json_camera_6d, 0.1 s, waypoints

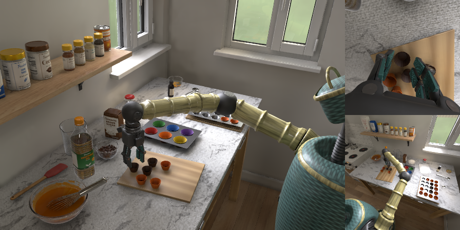R -167 191 1389, -3 88 48, 79 -27 55, 52. Base. Camera 913, 4 -88 -48
{"arm": {"position": [-0.167, 0.191, 1.389], "rotation": [-0.610, -0.397, 0.686, 0.792, -0.268, 0.549], "gripper": 0.052}, "base": [0.000, 0.000, 0.000]}

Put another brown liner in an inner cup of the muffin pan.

{"arm": {"position": [-0.168, 0.195, 1.392], "rotation": [-0.610, -0.402, 0.683, 0.791, -0.262, 0.552], "gripper": 0.052}, "base": [-0.001, 0.000, 0.000]}
